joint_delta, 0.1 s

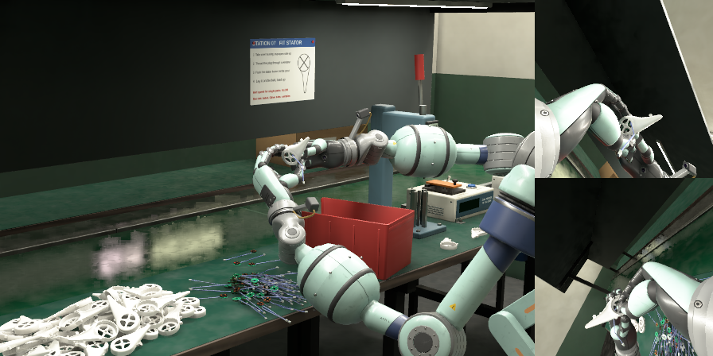R joints 77 3 -76 67 -58 15 -133, 603 264 267, -33 94 2, 93 33 -14, 0, tips 15 39 123, 17 54 125, 7 46 63, -10 43 55. L joints 17 22 8 97 137 -32 -18, 598 284 264, 32 -87 38, -75 -48 -46, 34, tips 15 -19 124, 24 -67 125, 7 -67 126, -10 -43 56. Torso joints 276. Camera -509 1371 539, 72 -67 -20, -68 -73 0

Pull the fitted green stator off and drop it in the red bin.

R499502502501500502499500t501511496i502489496m500500500r500500500 L500501500500500499500485t502480496i498509497m499509496r500500500
